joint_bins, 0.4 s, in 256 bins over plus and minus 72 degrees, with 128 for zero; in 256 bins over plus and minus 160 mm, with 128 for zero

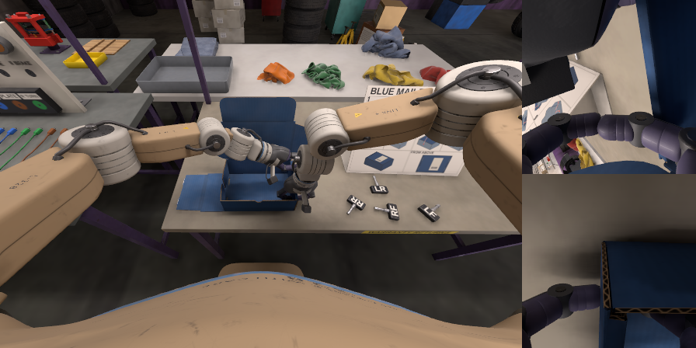R joints 92 10 -112 101 -65 -8 89, 359 -106 21, 9 5 -99, -1 100 5, 4, tips 0 -12 129, 0 8 130. L joints 73 6 -95 73 -24 6 53, 437 -138 101, 10 -83 -54, 19 55 -81, 0, tips 0 0 124, 0 -12 129. Torso joints 494. Base. Head 0 55. Camera 91 0 553, 57 0 -82, 0 -100 0

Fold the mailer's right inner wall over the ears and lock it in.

128 128 128 128 128 128 128 1 128 119 135 128 144 140 131 128 130 132 125 126 131 6 128 128 128 128 128 128 128 128 128 128 128 128
